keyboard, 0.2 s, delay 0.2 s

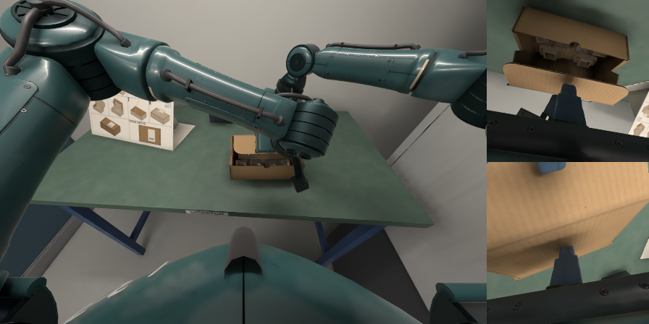R 79 302 437, -27 96 9, -96 -27 -2, 0. L 78 272 327, -3 71 71, -100 -1 -4, 0. Base. Head 0 46. Camera 446, 0 72 70, 100 0 0

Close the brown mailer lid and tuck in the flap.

R> f3 s2 L> f21 w7
